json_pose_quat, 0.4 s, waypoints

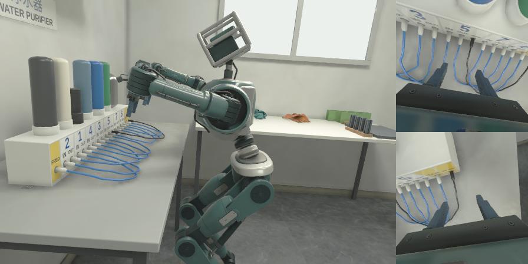R 457 -359 154, 25 6 -97, -2 -100 -7, 66. L 456 -14 154, 27 -8 -96, -2 -100 8, 66. Base. Camera 154 1163 363, -1 -97 -23, -100 -1 7
{"right": {"position": [0.457, -0.359, 0.154], "rotation": [0.032, -0.992, 0.012, -0.125], "gripper": 0.066}, "left": {"position": [0.456, -0.014, 0.154], "rotation": [0.041, 0.990, -0.005, 0.135], "gripper": 0.066}, "base": [0.000, 0.000, 0.000]}

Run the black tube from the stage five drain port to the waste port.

{"right": {"position": [0.410, -0.381, 0.189], "rotation": [0.032, -0.992, 0.012, -0.122], "gripper": 0.110}, "left": {"position": [0.410, 0.009, 0.188], "rotation": [0.038, 0.991, -0.005, 0.130], "gripper": 0.110}}
